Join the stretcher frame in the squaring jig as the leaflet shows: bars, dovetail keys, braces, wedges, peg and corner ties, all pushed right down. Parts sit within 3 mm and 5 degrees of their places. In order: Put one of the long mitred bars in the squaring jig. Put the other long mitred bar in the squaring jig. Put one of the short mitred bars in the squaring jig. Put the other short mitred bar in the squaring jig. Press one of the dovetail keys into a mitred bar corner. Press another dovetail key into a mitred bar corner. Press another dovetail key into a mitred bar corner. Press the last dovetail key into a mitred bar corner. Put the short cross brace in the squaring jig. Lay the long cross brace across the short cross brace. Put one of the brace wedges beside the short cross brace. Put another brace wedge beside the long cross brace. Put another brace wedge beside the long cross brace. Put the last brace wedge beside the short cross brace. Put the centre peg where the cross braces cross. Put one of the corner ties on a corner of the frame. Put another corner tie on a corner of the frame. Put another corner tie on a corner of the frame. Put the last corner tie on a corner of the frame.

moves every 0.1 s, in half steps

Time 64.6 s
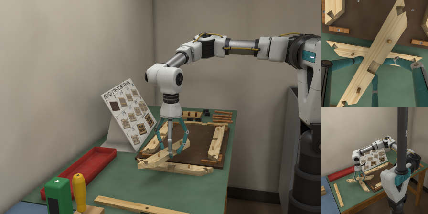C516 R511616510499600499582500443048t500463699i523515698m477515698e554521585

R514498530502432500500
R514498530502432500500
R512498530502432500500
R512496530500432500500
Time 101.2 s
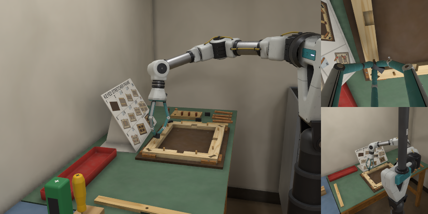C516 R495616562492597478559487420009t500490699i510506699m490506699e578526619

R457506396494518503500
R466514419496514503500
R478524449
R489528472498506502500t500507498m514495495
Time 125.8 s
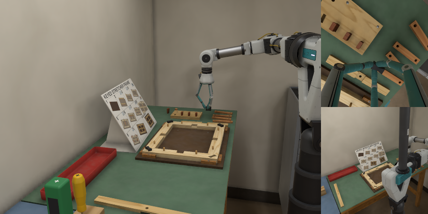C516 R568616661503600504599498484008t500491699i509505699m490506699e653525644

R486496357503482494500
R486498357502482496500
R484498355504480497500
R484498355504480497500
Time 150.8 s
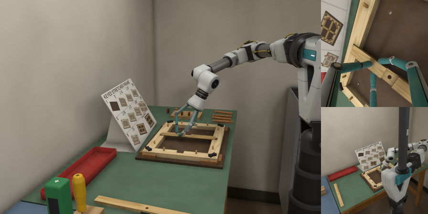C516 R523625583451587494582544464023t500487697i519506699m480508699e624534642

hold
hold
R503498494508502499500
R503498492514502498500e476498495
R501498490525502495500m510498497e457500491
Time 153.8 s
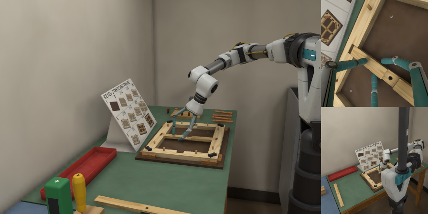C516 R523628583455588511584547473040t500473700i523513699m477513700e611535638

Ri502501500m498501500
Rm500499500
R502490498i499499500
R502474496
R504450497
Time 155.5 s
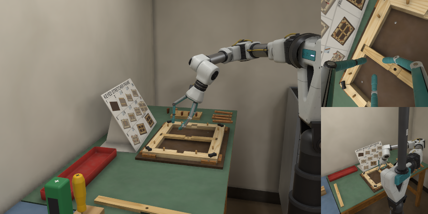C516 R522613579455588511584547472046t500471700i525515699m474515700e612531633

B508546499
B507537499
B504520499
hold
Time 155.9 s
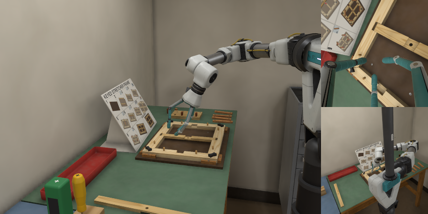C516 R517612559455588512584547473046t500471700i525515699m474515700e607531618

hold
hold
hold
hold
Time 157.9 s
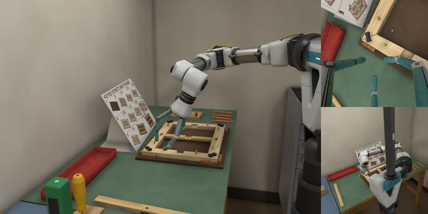C516 R504613522458590512585544471052t500468700i528516699m472516700e569537594

R459500368498502496500e414510391
R459500370
R459498370500500498500
R459498370500500498500
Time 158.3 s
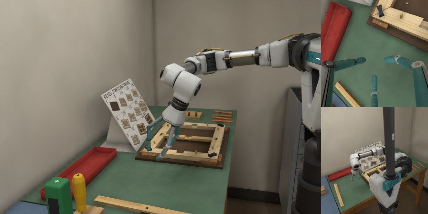C516 R496614501460591513586541470052t500468700i528516699m472516700e554538575

R457500370500500498500
R457500370498502498500
R459500370498502498500
R459498370
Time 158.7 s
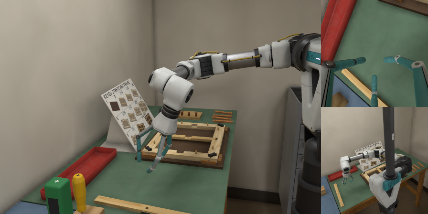C516 R490614482462592513586540469052t500468700i528516699m472516700e546540553

R459500372500500498500
R459500374500500498500
R462504381
R471518404498500500500
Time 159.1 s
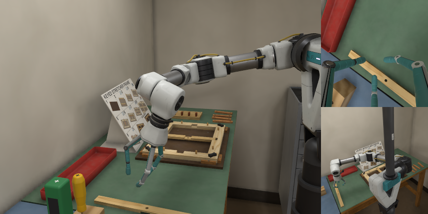C516 R481615458465593513587538469052t500468700i528516699m472516700e542540530

R482534433
R490544467
R496542485
R500528496
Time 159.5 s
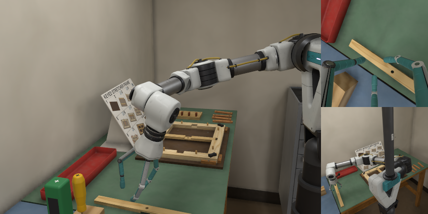C516 R479621449465593513587537469052t500468700i528516699m472516700e543543520

hold
R502502500500500500500
R502498500
hold
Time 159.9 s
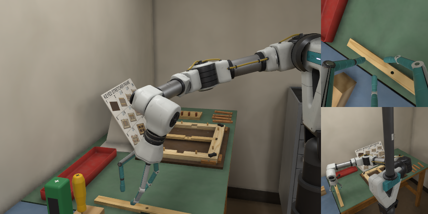C516 R479623449465593513587537469052t500468700i528516699m472516700e543544520

hold
R504510498
R504522498
R504534500
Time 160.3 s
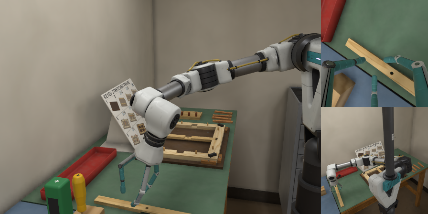C516 R479625449465593513587537469052t500468700i528516699m472516700e543545520

R504536500
R504536498
R504530498
R502522498
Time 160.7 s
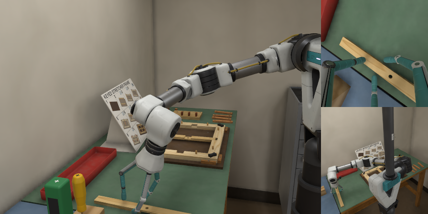C516 R479631449465593513587537469052t500468700i528516699m472516700e544548519

R502514498
R500508498
hold
Rm499502500
Rt500503500i498500501m502500501
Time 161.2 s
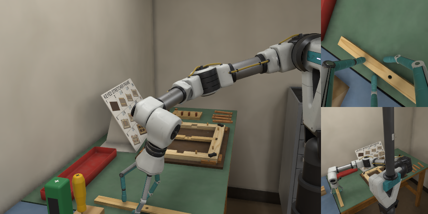C516 R479632449465593512587537469051t500468700i529515699m473515699e544549519

Rt500509500i493497501m507497501
Rt500512500i490496501m510495501
R500504500t500511500i489495500m511495500
Rt500506500i495499500m506498500
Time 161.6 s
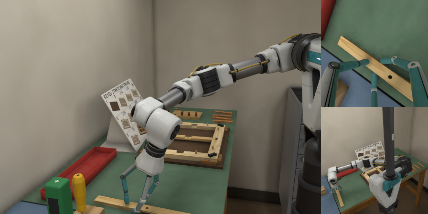C516 R479632449465593512587537469031t500480700i521510700m480510700e544549519

Rt500501499m503500499
Rt500504498i492498498m509497497
Rt500508497i486494496m514494495
Rt500510497i484493495m516493495
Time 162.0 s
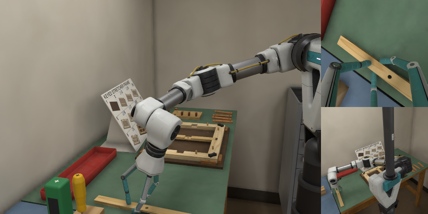C516 R479633449465593512587537469027t500484698i520509699m481509699e544549519

Rt500507498
hold
R500498500m515494495
R500496500
R500492500
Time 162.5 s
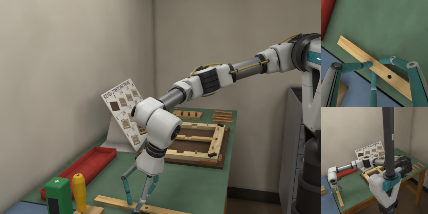C516 R479632449465593513587537469022t500489697i520508699m482507699e544549519

R500484500
R502468498
R502454498
R502432496
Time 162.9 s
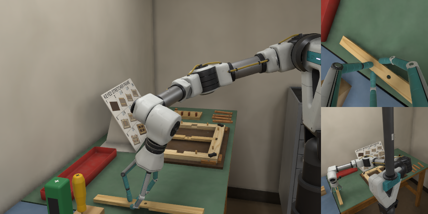C516 R479629449465593513587537469021t500490696i520507699m482506699e544547520

R502420498
R502420498
R504438498
R502460498
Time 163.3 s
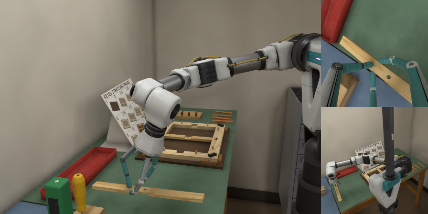C516 R479616450465593512587537469021t500491696i520507699m482506699e542541521

hold
hold
hold
hold
R509498511502496500500
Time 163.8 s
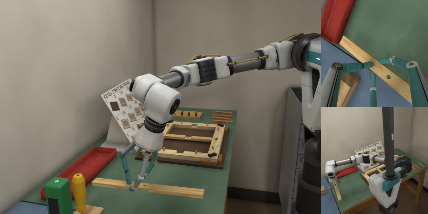C516 R479614450465593513587537469021t500491696i520507699m482506699e542540522

R517498528502488500500
R527498560504478500500
R538498585504468500500
R547498608504458500500
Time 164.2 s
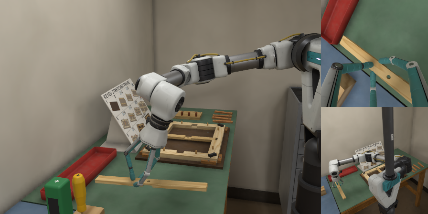C516 R481614455463592511589538476021t500491696i520507699m482506699e542540533

R554498621506454501500
R559498630506450501500
R559498630506450501500
R559498630506450501500
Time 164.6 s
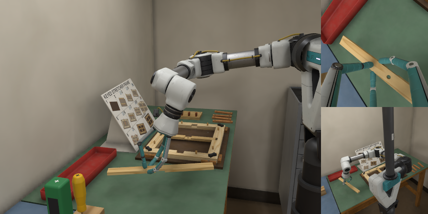C516 R491614478460592502592540506021t500491696i520507699m482506699e548539561

R557498630508450501500e576482654
R557498630508450501500e589480650
R557498630506448503500e604482643
R557498628506448503500e618482641
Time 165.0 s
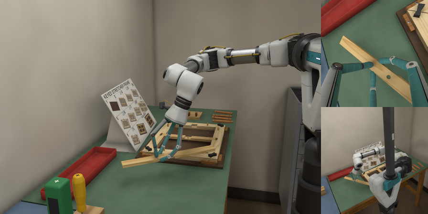C516 R500614500459591494585541534021t500491696i520507699m482506699e562536587

R557498630506448503500e629484630
R555498629505450505500e641482622
R555498629503450504500
R555498629503450504500
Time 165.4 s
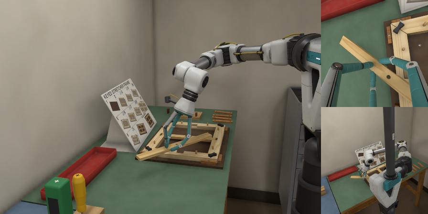C516 R509614519460590485572541556021t500491696i520507699m482506699e585533608

R555496629503448504500
R555498629503448504500
R555498629501448506500
R553498629501448506500
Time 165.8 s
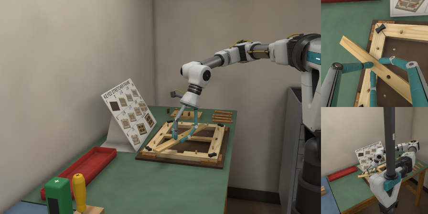C516 R518614541464590475551542575021t500491696i520507699m482506699e611531620

R551498627501450506500
R547498616501454506500
R542504602501458506500
R531518574500468504500
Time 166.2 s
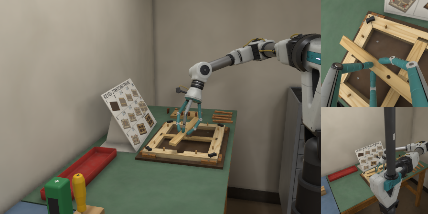C516 R527614561469589466527543586021t500491696i520507699m482506699e630530623

R521532547500480504500
R512540522500490502500
R505538507
R504526498
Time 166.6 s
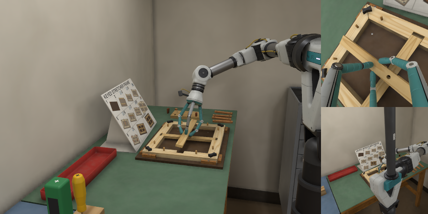C516 R530620570471588462516544588021t500491696i520507699m482506699e633530623

R502512496502500500500
hold
hold
hold
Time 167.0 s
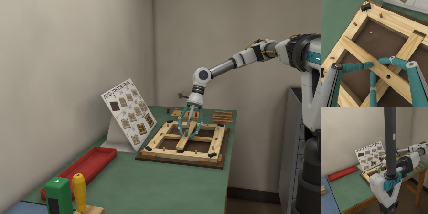C516 R531623570471588462516543589021t500491696i520507699m482506699e632531623

R502502496
R505506495502498502500
R505510495
R504508497
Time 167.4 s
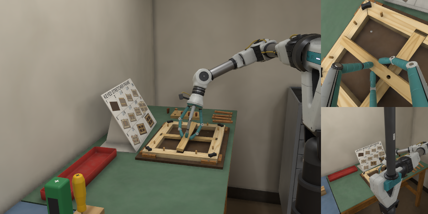C516 R531624569471588462515543589021t500491696i520507699m482506699e632531623

R502504498
hold
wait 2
R504498497498502498500
R506500497497502492500
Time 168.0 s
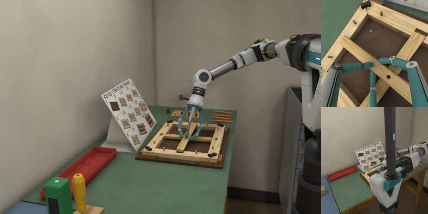C516 R531625569471588462515543589021t500491696i520507699m482506699e632531623

R502502498494500481500
R496502500493500473500e452504496
R492502499493500471500
R492500499493500475500
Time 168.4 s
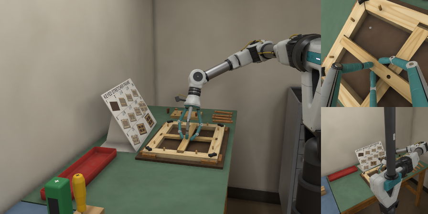C516 R531626569482589459521544587020t500491696i520507699m482506699e626532622

hold
hold
hold
hold
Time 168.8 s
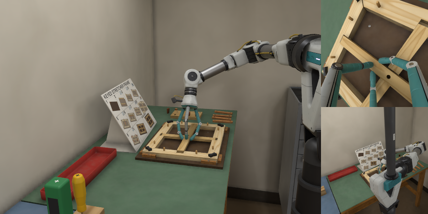C516 R531626569488589457524545586020t500491696i520507699m482506699e622532622

R500500498
R500502500
hold
R500500498
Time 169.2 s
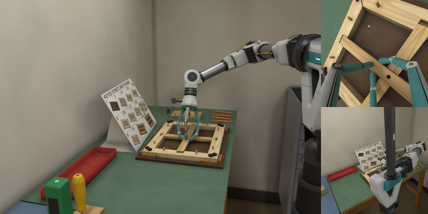C516 R531627570488589457524545586020t500491696i520507699m482506699e622533622

hold
hold
hold
R502502498
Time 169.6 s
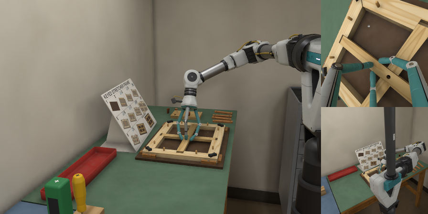C516 R531627570488589457524545586020t500491696i520507699m482506699e621533622

R502506498
hold
hold
hold
R501498494t500499500i487497496m513497496
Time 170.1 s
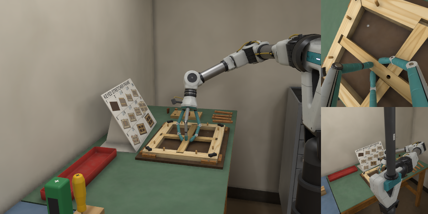C516 R531628570488589457524545586020t500491696i520507699m482506699e621533622

R501498492t500495501i491500498m508500498
Rt500485503i501505500m497506500
Rt500481503i506508500m493509500
Ri506508501m492509501
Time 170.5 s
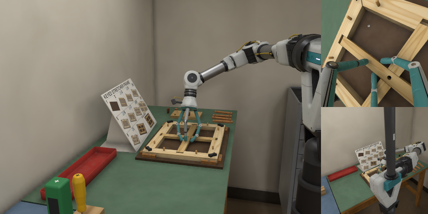C516 R531628569488589457524545586035t500476699i522511699m479511699e621533622

R502498496
Ri501501500m498502500
R502496498m499502500
R502482498
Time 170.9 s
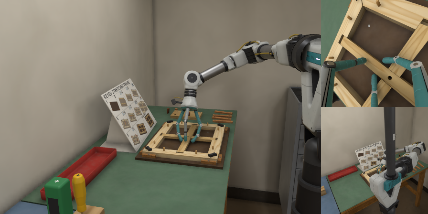C516 R531628569488590457524545586046t500471699i526515699m475514699e621533622

R502464500
R502438500
R502420500m500499500
R504424500
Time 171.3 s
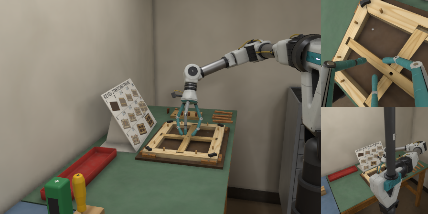C516 R531620569488590457524545586047t500471699i526515699m474516699e623531622

R502438500
R502464498
hold
hold
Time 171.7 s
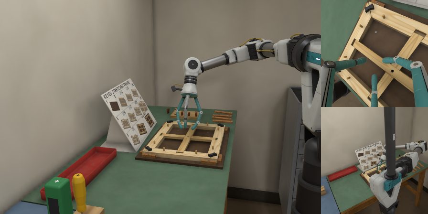C516 R531612569488590457524545586047t500471699i526515699m474515699e625530623

hold
hold
B500498499
B502492497
B504482495
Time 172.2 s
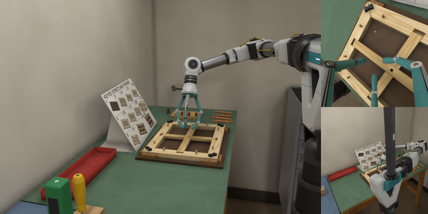C516 R531612571488590457524544586047t500471699i526515699m474515699e625530624

B506472492
B507462489
B509455487
B511448485
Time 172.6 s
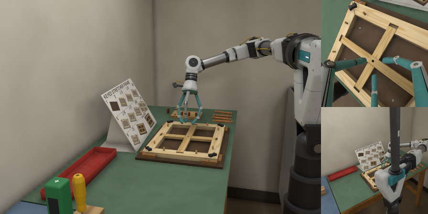C516 R533612591486590458527544585047t500471699i526515699m474515699e629530639

B512444483
B512441482
B512439482
B513438482
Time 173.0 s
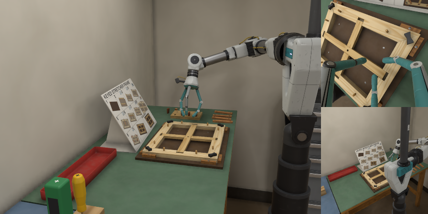C516 R537612623484589458531545584047t500471699i526515699m474515699e635530663

B513438481
B512441482
B511445484
B510451485
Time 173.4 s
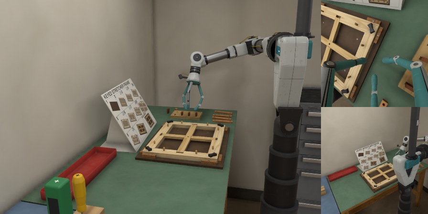C516 R543612652482589459535545582047t500471699i526515699m474515699e642530688

B508458487
B507466490
B505474493
B503484495
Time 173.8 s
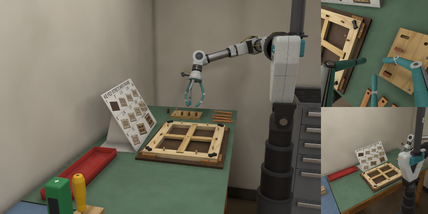C516 R547612668481589459538545581047t500471699i526515699m474515699e647530703

hold
hold
hold
hold
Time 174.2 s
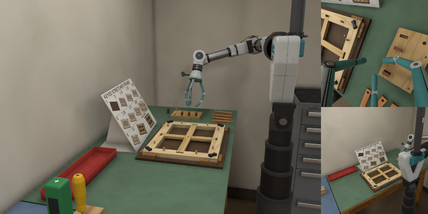C516 R547612667481590460538544581047t500471699i526515699m474515699e648530705

hold
hold
hold
hold
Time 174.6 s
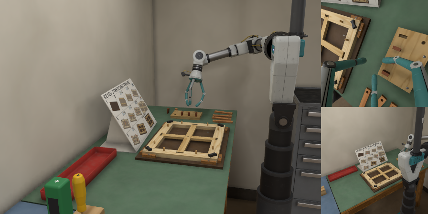C516 R547612668481589460538545581047t500471699i526515699m474515699e648530705

hold
hold
R504498498504510498500t500503500i498498500m503499500
R508498498506522498500t500504500i496498500m504498500
R512498497512540493500t500504500i496498500m504498500
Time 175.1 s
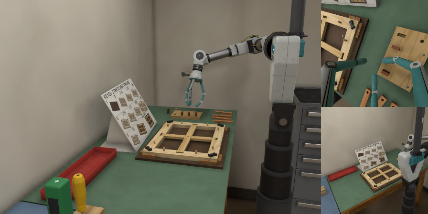C516 R547612668480590462542543580042t500473699i524514699m476514699e649529705

R514498497514552491500t500504500i496498500m504498500
R514498497515560487500t500504500i496498500m504498500
R514498497515562485500t500504500i496498500m504498500
R514498497515564485500t500503499i495497499m505497499
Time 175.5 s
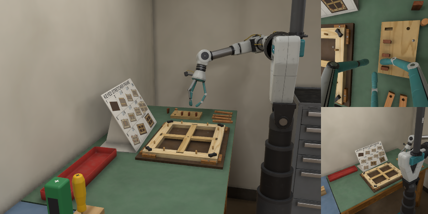C516 R549613669476594476568534565031t500478699i519511699m481511699e652528704

R514500497513564483500t500501500i499499500m501499500
R512500497511564481500t500502499i497498499m503498499
R510500500509564480500t500507499i492495498m508495498
R510500500507564480500t500500501i499499500m501499500
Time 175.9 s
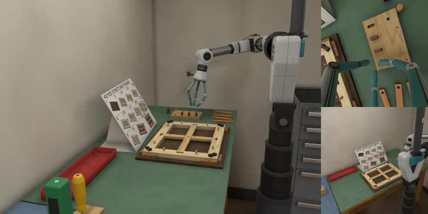C516 R551613670479597490588524541025t500480698i516509699m484509699e649528705

R510500502507564480500i504502501m496502501
R512500501505564480500
R510500502503564480500e462496500
R510506504499562480500e464498498
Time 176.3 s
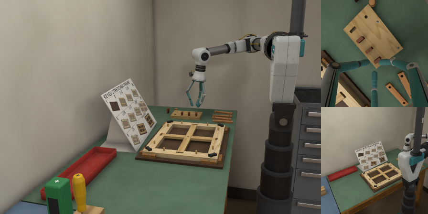C516 R554614672490599500599510502028t500480700i517510699m483510699e642528705

R508510504499558480500e464500498
R508520502497544484500e478506499
R506526500500528490500e484506499
R504522500
